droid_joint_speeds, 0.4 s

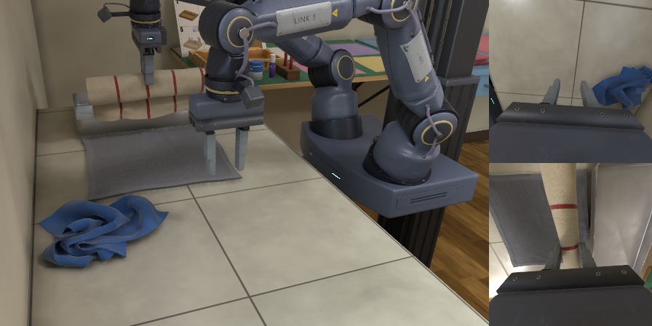R joints -13 56 21 30 -42 104 -160, 623 -119 174, 0 -9 -100, 0 -100 9, 33. L joints -10 39 -24 56 -5 84 -99, 577 306 137, 0 0 -100, 100 0 0, 40. Torso joints 386. Base. Camera 812 954 480, -34 -83 -44, -93 37 3

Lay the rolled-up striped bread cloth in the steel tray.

[0.00, 0.00, 0.00, 0.00, 0.00, 0.00, 0.00, 0.73, 0.00, 0.00, 0.00, 0.00, 0.00, 0.00, 0.00, 0.64, 0.000, 0.000, -0.042, 0.000]
